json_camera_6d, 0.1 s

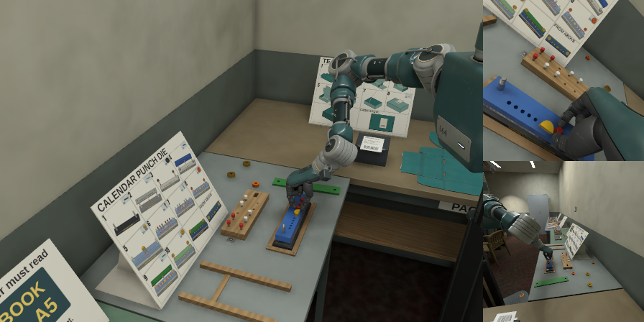R 169 132 1332, 0 88 48, -93 -17 32, 4, tips 16 32 124, 17 57 126, 7 45 63, -10 43 56, -22 42 51. Base. Camera 1632, 0 -87 -49
{"arm": {"position": [0.169, 0.132, 1.332], "rotation": [-0.359, 0.448, -0.819, -0.934, -0.171, 0.315], "gripper": 0.004, "thumb": [0.016, 0.032, 0.124], "index": [0.017, 0.057, 0.126], "middle": [0.007, 0.045, 0.063], "ring": [-0.010, 0.043, 0.056], "little": [-0.022, 0.042, 0.051]}, "base": [0.000, 0.000, 0.000]}

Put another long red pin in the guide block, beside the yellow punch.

{"arm": {"position": [0.147, 0.120, 1.323], "rotation": [-0.359, 0.447, -0.819, -0.933, -0.173, 0.314], "gripper": 0.008, "thumb": [0.016, 0.029, 0.124], "index": [0.016, 0.062, 0.126], "middle": [0.007, 0.045, 0.064], "ring": [-0.010, 0.043, 0.056], "little": [-0.021, 0.041, 0.052]}, "base": [0.000, 0.000, 0.000]}
